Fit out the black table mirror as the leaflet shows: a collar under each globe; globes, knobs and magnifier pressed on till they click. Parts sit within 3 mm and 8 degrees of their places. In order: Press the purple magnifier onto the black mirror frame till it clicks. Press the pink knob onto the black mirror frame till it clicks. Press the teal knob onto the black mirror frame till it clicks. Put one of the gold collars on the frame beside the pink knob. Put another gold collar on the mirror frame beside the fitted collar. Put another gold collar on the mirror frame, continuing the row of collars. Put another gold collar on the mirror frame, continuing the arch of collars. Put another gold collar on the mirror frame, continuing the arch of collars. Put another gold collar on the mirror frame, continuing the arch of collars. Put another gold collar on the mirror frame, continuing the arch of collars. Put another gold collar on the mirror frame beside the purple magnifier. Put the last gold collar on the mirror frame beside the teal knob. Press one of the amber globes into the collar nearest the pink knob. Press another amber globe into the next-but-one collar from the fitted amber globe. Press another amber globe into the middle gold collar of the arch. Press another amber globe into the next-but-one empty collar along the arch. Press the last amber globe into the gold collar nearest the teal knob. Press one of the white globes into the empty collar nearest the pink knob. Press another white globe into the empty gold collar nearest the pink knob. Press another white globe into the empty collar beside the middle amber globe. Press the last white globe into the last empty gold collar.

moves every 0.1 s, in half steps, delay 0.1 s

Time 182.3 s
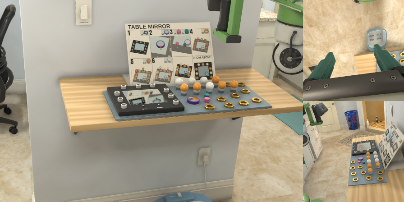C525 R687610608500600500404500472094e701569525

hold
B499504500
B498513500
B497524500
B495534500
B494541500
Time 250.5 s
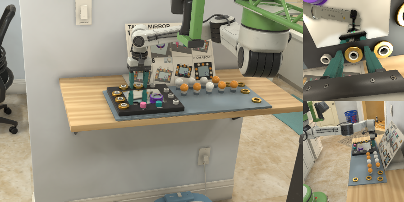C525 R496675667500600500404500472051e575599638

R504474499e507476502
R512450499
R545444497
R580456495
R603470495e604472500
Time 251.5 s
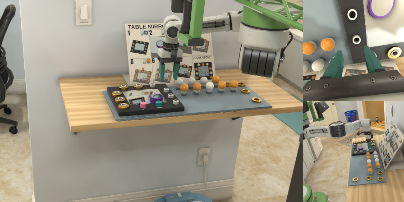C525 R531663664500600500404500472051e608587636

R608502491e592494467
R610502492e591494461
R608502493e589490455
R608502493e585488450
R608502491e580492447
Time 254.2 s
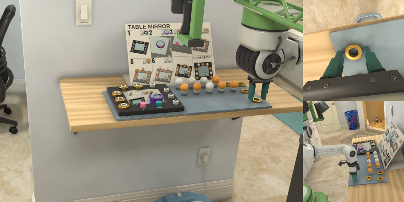C525 R625678657500600500404500472051e670590590

R500510500500500500460
R500504500500500500460
R500500500500500500460
R500500500500500500490
R500500500500500500490
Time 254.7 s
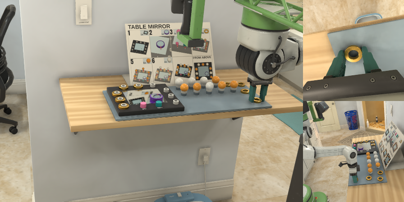C525 R625680657500600500404500472041e670592590

R500500500500500500490
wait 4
R496476499
R485452500
R461436503e491458511
R436436509500500500500e476458532
R414450511e469472544
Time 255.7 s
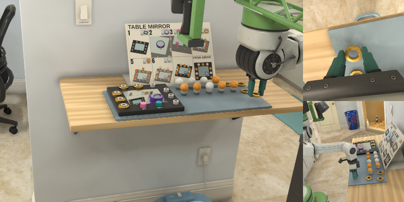C525 R621672658500600500404500472041e669587591

R403468512e460484556
R397484512e455496561
R395492512e452504562
R395496512e444506565
R396498514e441502561
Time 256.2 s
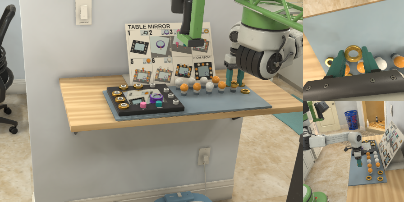C525 R596664661500600500404500472041e658583606

R396498514
R397498512
R397498512
R395498512e422504552
R395498512e417504550
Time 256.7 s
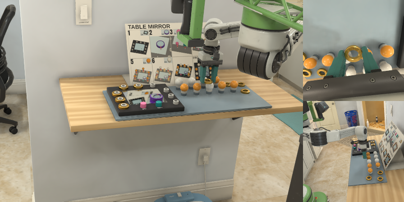C525 R568664665500600500404500472041e640585622

R395496512e417506543
R395498512e415506538
R395498512
R398498514
R397502512
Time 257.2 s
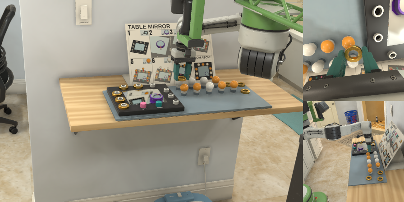C525 R540663668500600500404500472041e616587633

R397508512e404516520
R401516512e406516513
R428526509e429518506
R456534505
R482526503
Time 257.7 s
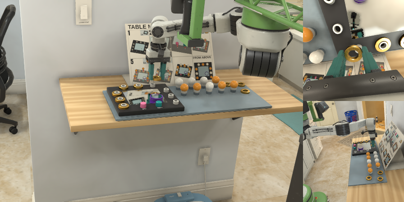C525 R515667671500600499404500472041e592591638

R494514502
hold
hold
hold
R500508500
R499518498
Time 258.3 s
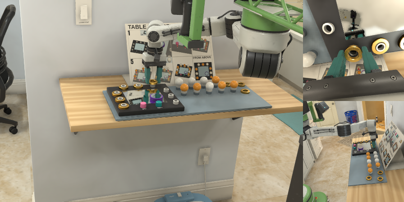C525 R512671672500600500404500472041e590594638

R499520498
R502514499500500500510
R502508499500500500509
R500504500
hold
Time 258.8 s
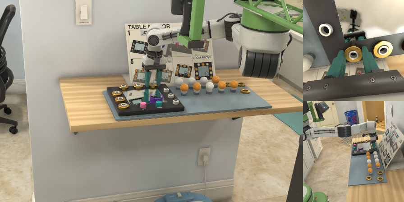C525 R512675672500600500404500472041e589597638

hold
hold
hold
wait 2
R504472501
R514448504e515466500
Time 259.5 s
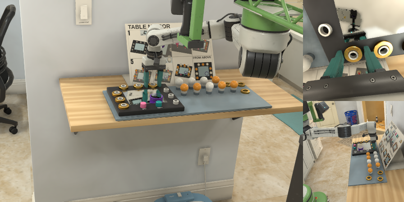C525 R512675672500600500404500472050e589597638

R548442513e541460498
R580454522e567468495
R603472530e584478488
R607484531e581488486
R609494530e578494483
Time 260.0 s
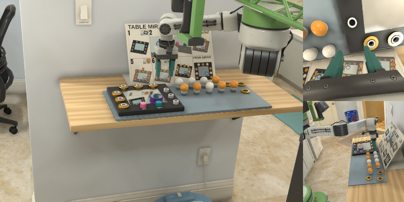C525 R527663676500600500404500472050e603589637

R608494533e573492480
R609500530e572498477
R610498532e566496476
R610500532e560496476
R607500531
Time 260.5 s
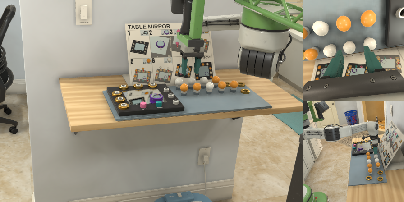C525 R556662684500600500404500472050e622587631

R607498531
R610498532
R610500532e543502475
R607500531e534498480
R607504531e530504481
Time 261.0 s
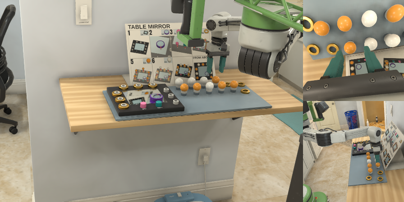C525 R586662693500600500404500472050e636589625

R607512531e523514487
R603526530e517520489
R591542527
R561554517
R529556508
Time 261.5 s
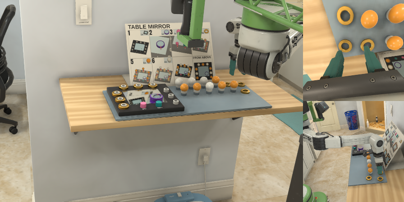C525 R611666700500600499404500472050e641593621

R507540502
R502518501
R500504500
hold
hold
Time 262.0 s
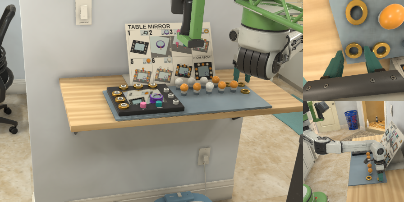C525 R617676702500600500404500472050e641599622

hold
R500506500
R499514498
R499518498
R500514500500500500460
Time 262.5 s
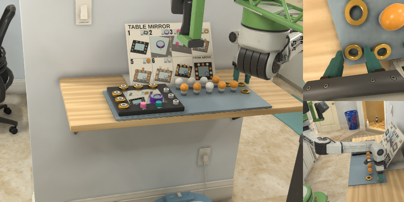C525 R617678702500600500404500472050e641600622

R500508500500500500460
R500504500500500500460
hold
R500500500500500500460
R499500498500500500460
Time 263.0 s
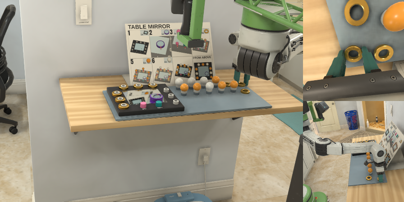C525 R617680702500600500404500472040e641601622

hold
hold
R500500500
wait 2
R495476497e504482499
R488452493e512464497
R468434484e511456495
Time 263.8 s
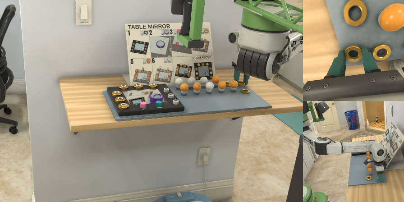C525 R616677701500600500404500472040e641600622

R445434475e507452494
R423450464500500500500e501460498
R413464459
R407478454
R405486455
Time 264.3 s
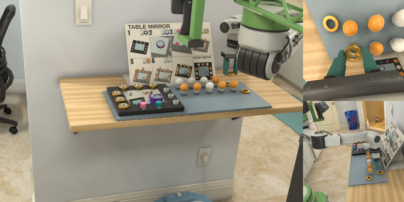C525 R598664693500600500404501472040e642589620

R405492455e481488512
R407494454e475488516
R407494454e472488517
R405496455e464494521
R405496455e461496522
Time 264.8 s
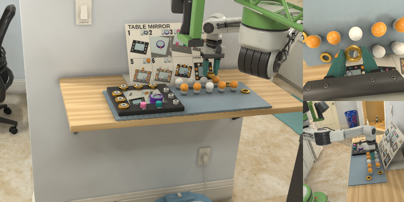C525 R573662681500600500404501472040e637586624

R405494455e455496524
R405494455e454494522
R405496455e449498524
R407498454e446500522
R407502454e438506524
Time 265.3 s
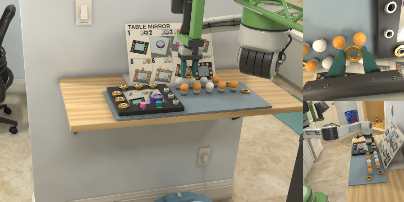C525 R548661669500600500404500472040e624585630

R408512456e434512524
R415524460e435514519
R442538471
R468542484
R488530495
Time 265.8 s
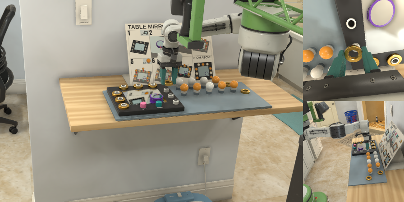C525 R528667660500600500404500472040e609589636

R497518497
hold
hold
hold
R500508500
R500516500
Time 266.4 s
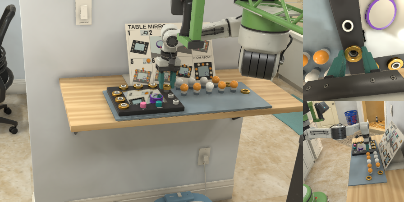C525 R527671659500600500404500472040e607592636

R500518500
R500514500500500500510
R500510500
hold
hold
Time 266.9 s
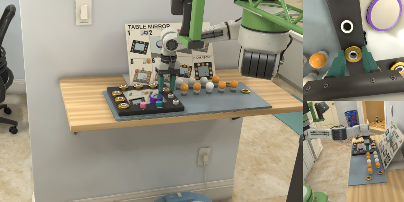C525 R527675659500600500404500472040e607594636

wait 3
R500500500
hold
hold
R502474501500502500500
R509446503500504500500
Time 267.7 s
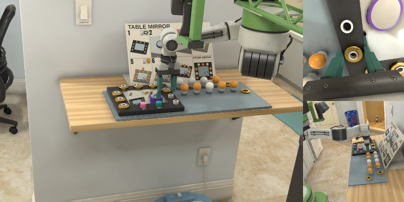C525 R527674659500600500404500472050e607594636

R534434517500508500500e531460491
R562442534500512500500e551456483
R583458547500514500500
R592476550500516500500
R595484553500516500500e562490476
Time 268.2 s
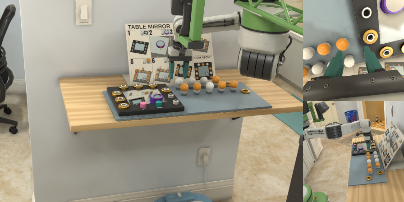C525 R541661667500600500402500481050e617586633

R597486553500514500500e552492478
R595488553500514500500e548492478
R595488553500514500500e542496479
R597488553499514498500e536498481
R597486553499514498500e530496483
